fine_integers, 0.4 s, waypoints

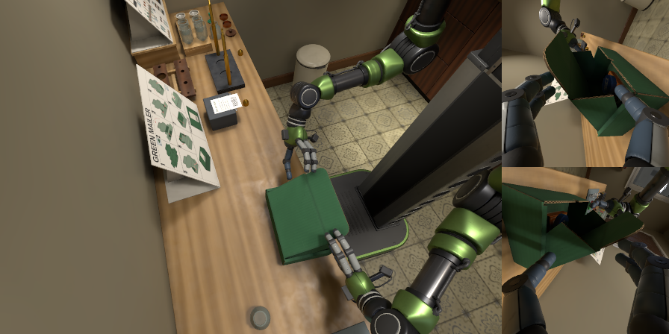R 423 -15 928, 19 95 -26, -38 31 87, 91, tips 0 -54 146, 12 55 147, -12 53 147. L 406 212 922, 12 -98 -17, -18 14 -97, 90, tips 0 54 145, 12 -53 147, -12 -53 147. Base. Camera 629 297 1619, -9 -47 -88, -97 25 -4
42282,-1460,92822,-2811,22041,16174,9073,0,-5388,14560,1152,5495,14664,-1152,5294,14684,40599,21197,92226,3372,-23531,20087,8957,0,5374,14542,1152,-5308,14670,-1152,-5279,14705,0,0,0

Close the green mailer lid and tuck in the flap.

41943,-3582,96790,-687,22782,15585,9025,0,-5418,14557,1152,5309,14665,-1151,5333,14680,41829,20868,91290,3308,-23344,20405,8982,0,5398,14540,1152,-5338,14668,-1151,-5331,14683,2,9,3
